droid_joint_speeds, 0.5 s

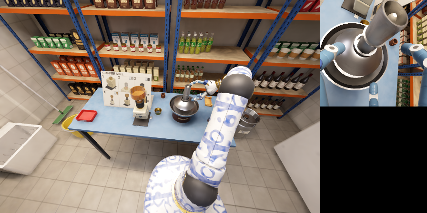R joints 32 40 -12 79 54 85 -36, 566 -176 241, 34 68 -66, 91 -41 4, 104, tips 0 -62 147, 52 30 147, -50 29 147. Torso joints 529. Base. Camera 18 139 752, 67 -10 -74, -14 -99 0

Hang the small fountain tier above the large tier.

[0.02, -0.03, -0.22, -0.08, -0.48, -0.04, -0.08, 0.44, 0.000, 0.022, 0.000, -0.016, -0.008, 0.000, 0.012, -0.007, 0.000, 0.000, 0.000, 0.000, 0.000]
